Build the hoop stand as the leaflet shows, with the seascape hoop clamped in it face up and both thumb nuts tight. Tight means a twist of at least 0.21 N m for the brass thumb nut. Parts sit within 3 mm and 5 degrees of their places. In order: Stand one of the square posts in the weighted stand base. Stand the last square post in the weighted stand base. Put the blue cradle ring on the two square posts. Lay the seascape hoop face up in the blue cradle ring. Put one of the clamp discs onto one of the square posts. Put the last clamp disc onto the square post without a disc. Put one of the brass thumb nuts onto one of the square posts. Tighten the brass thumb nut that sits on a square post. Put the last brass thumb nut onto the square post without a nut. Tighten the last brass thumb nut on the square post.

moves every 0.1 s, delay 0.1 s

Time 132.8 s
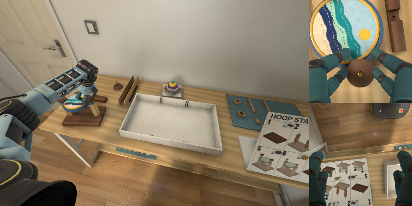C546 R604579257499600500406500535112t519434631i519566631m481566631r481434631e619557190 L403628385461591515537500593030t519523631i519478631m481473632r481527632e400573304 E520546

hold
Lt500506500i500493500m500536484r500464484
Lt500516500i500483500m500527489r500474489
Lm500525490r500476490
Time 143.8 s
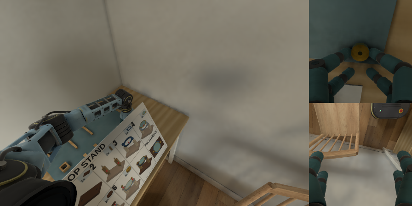C546 R603579257499600500406500535112t519434631i519566631m481566631r481434631e618557190 L461665366500600500549500587024t519520632i519479632m481483631r481517631e416591306 E520546

Lm500513494
Lt500488496m500507497r500493497
Lt500493498i500513496m500498501r500502501
Lt500494499i500511497m500496502r500504502
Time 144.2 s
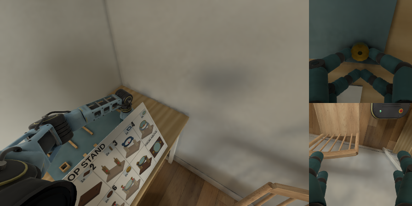C546 R604579257499600500406500535112t519434631i519566631m481566631r481434631e618557190 L461665366500600500549500587022t519518630i519480631m481494626r481507626e417591306 E520546

hold
Li500511497
hold
hold
L499486500500499500500
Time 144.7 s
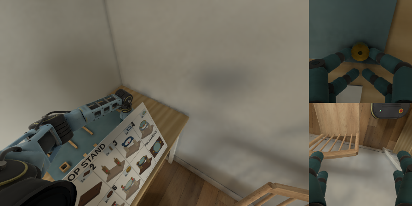C546 R603579257499600500406500535112t519434631i519566631m481566631r481434631e618557190 L461665366500600500549500587023t519519631i519480631m481490628r481510628e416591306 E520546

L498474501500496500500
L493464504500484500500
L488463506500472500500t500493497i500512496m500501500r500499500
L484466509500462500500t500491497i500514495m500503499r500497499
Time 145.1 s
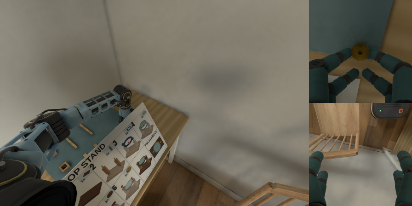C546 R603579257499600500406500535112t519434631i519566631m481566631r481434631e618557190 L460657367500600500540500592023t519519631i519480631m481490628r481510628e414589306 E520546

L483471510500457499500t500490496i500516494m500505498r500495498
L482474511500455500500t500489497i500518494m500506498r500494498
L481475511500455500500t500488496i500520493m500506498r500494498
L481475510500455500500t500487495i500522491m500507497r500493497
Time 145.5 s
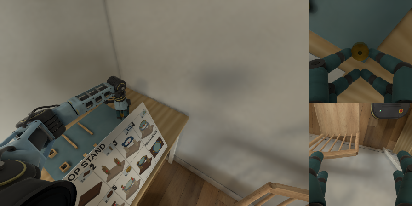C546 R604579257499600500406500535112t519434631i519566631m481566631r481434631e618557190 L455649370500600500500500600022t519518631i519480631m481494627r481507627e412586307 E520546

L481476510500455500500
L482476510500455500500
L482476511500455500500
L482475511500455500500
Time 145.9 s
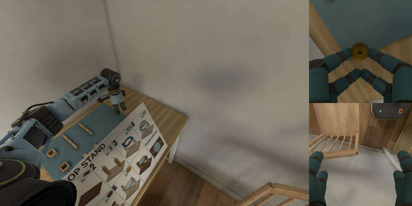C546 R604579257499600500406500535112t519434631i519566631m481566631r481434631e618557190 L448640374500600500445500584021t519518630i519481631m481494627r481506627e410583307 E520546

L482475511500455500500
L482476510500455500500
L482476510500454500500
L482476510500455500500
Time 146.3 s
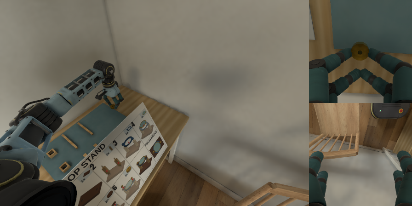C546 R604579257499600500406500535112t519434631i519566631m481566631r481434631e618557190 L443633377500600500414500551021t519518630i519481631m481494627r481506627e410581308 E520546

L482476510500455500500
L482475510500455500500
L482475510500455500500
L483476510500456500500
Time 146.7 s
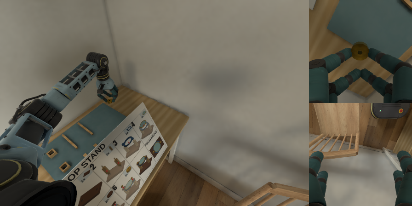C546 R604579257499600500406500535112t519434631i519566631m481566631r481434631e618557190 L437624382500600500400500495021t519518630i519481631m481494627r481506627e410578310 E520546

L484478510500459500500
L487481508500466500500
L490486505500474501500
L494491502500484501500
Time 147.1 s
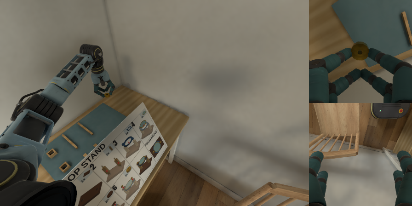C546 R604579257499600500406500535112t519434631i519566631m481566631r481434631e618557190 L432618385501600500412500453021t519518630i519481631m481494627r481506627e412575312 E520546

Lt500490497i500519493m500503498r500496498
Lt500494499i500513496m500498501r500502501
L499499499t500495499i500511496m500496501r500504501
hold
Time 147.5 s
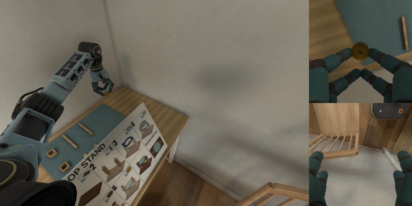C546 R604579257499600500406500535112t519434631i519566631m481566631r481434631e619557190 L431616386500600500417500444021t519518631i519481631m481493627r481507627e413575312 E520546

hold
Li500510497 B498501502
B494502508
B487505516
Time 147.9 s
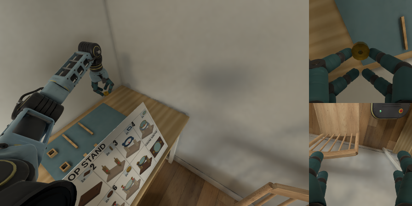C546 R603579257499600500406500535112t519434631i519566631m481566631r481434631e618557190 L430616386500600500417500444022t519519631i519481631m481490628r481510628e413574312 E520546

B480508525
B472511533
L496499497500500499500 B466512542
B459514549
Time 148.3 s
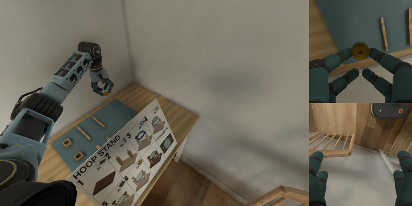C546 R603579256499600500406499535112t519434631i519566631m481566631r481434631e617558189 L430616385499600500417499444022t519519631i519481631m481490628r481510628e411574311 E520546

B454516556
B449518562
B444519569
B439520573
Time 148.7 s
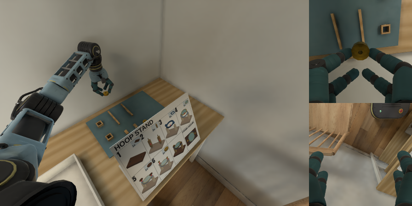C546 R603579257499600499406500535112t519434631i519566631m481566631r481434631e619558188 L430616385500600500417500444022t519519631i519481631m481490628r481510628e417574316 E520546

B436521577
B433522580
B431522583
B430522585
